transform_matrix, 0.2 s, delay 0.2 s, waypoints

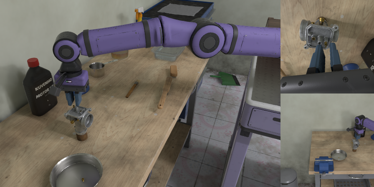R 706 -819 151, 3 -3 -100, 36 -93 3, 14. Camera 1234 -332 622, -76 -35 -55, -42 91 -1
matrix: 0.934 0.355 0.029 0.706 0.356 -0.934 -0.025 -0.819 0.018 0.034 -0.999 0.151; gripper: 0.014

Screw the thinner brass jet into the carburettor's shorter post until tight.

matrix: 0.934 0.355 0.028 0.707 0.356 -0.934 -0.024 -0.819 0.017 0.032 -0.999 0.149
